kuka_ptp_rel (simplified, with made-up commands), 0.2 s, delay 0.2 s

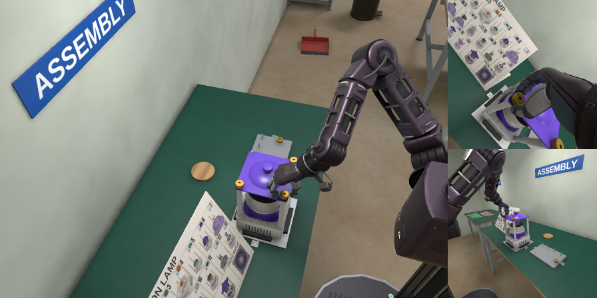R joints 137 23 -125 128 76 -52 95, 432 -9 255, 0 -1 -100, 98 22 0, 31, tips 12 16 104, 20 61 105, 5 60 105, -8 33 51, -18 33 46. Torso joints 648. Base. Camera 371 609 1124, 24 -62 -74, -95 -32 -3

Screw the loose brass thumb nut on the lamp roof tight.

PTP_REL {A1 -7.22, A2 5.60, A3 6.43, A4 -4.61, A5 15.24, A6 1.54, A7 -35.26}
SET_ring({ring_x 0.8, ring_y -0.9, ring_z 0.9})
